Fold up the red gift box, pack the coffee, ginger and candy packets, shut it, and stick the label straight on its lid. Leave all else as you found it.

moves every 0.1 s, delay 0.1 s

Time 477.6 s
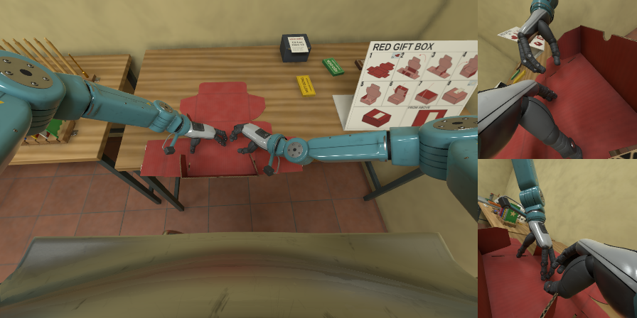C562 R504638342449584518451454575030t516525625i521569626m504569625e596567293 L473653344502600502404502472096t515513623i521394624m504389624e420551305 E499562

R521496517 Lm501523504
R507499507 Lt500487503
Lt500489502m501523503
Lm501524503
Lt500490502m501524503
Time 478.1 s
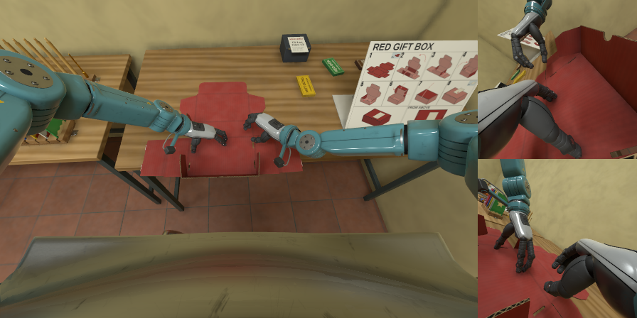C562 R512636348454585526453452574030t516525625i521569626m504569625e598566293 L473653345502600502404502472096t515510624i521394624m504390625e420551305 E499562

Lt500491502m502525502
Lt500492501
R499502502 Lt500494501m502524502
Lt500495501m501523502
Lt500496500
Lt500497500
hold
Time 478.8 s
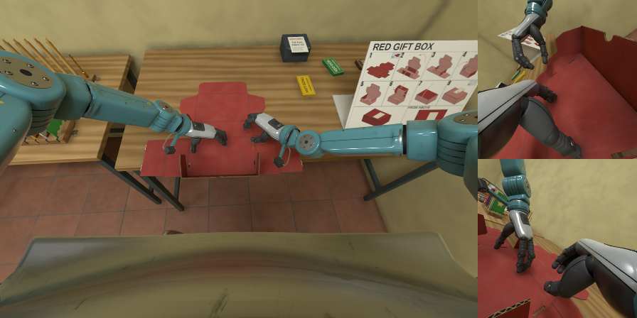C562 R511637348454585526453452574030t516525625i521569626m504569625e597566293 L474653345502600502404503471096t515510623i521394624m504395625e419551305 E499562

hold
Lt500496501
Lm501520502
Lm501520503
Lm500519503
hold
Lm500518502
